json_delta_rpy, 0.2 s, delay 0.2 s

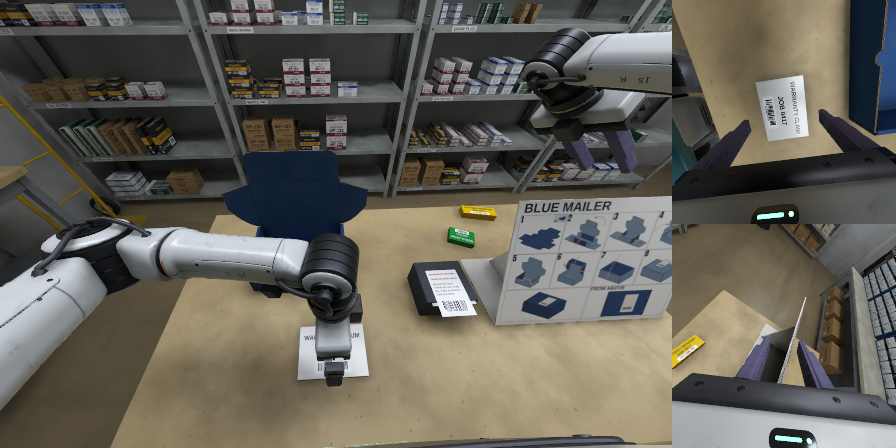R 518 -566 322, -15 -76 -64, -88 -20 44, 50. L 298 -6 78, 0 1 -100, 100 -1 0, 127. Base. Camera 151 -5 558, 70 -4 -72, -6 -100 0

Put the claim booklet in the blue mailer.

{"right": {"position": {"x": -4.8, "y": -27.5, "z": -1.9}, "rotation": {"roll": -1.1, "pitch": 1.0, "yaw": -4.0}}}
